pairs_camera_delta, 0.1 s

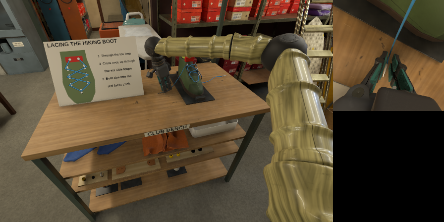R -1 -131 856, 24 68 70, 43 57 -70, 15. Camera 471, 0 -77 -63

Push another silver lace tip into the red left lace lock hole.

position x=-1 y=+5 z=+4 grip=+1
